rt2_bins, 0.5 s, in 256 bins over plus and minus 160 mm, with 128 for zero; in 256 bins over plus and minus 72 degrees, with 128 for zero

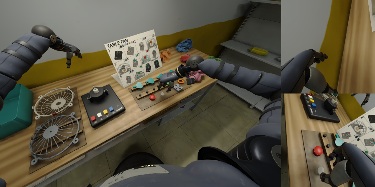R 478 -240 70, 0 0 -100, 42 91 0, 19, tips 15 23 125, 15 71 126, 7 43 74, -10 40 66, -21 39 59. L 752 288 175, 14 31 -94, -91 42 0, 96, tips 15 12 123, 21 -106 124, 4 -106 125, -13 -107 122, -28 -104 102. Camera 125 -16 511, 62 -13 -77, -21 -98 0

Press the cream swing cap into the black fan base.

0 132 125 105 128 128 128 184 128 124 128 128 132 128 128 128 128 128 128 128 128 128 128 128 128 128 128 128 128 0 128 128 128 128 128 128 128 128 128 128 128 128 128 128 128
